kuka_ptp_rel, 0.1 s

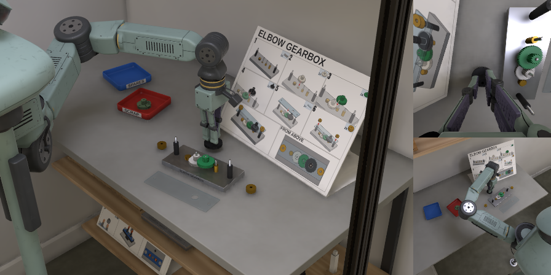R joints -29 106 86 103 74 90 18, 678 -197 51, 0 0 -100, -100 3 0, 14. Torso joints 618. Base. Camera -470 -1032 981, 67 50 -55, 59 -81 -2

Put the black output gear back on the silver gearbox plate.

PTP_REL {A1 0.26, A2 1.28, A3 -1.51, A4 -0.44, A5 -1.57, A6 1.26, A7 -0.36}
GRIP(6.9)
